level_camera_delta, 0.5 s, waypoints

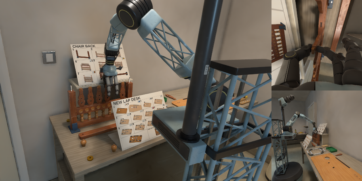R -178 451 1232, -11 98 14, 55 17 -82, 6, tips 0 -23 176, 30 91 178, 0 6 170, -30 91 178. Base. Camera 1469, 2 35 93, 100 -6 0

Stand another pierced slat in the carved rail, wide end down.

R522478515500500500494t500515494i500500500m500487493r500500500 B500500500
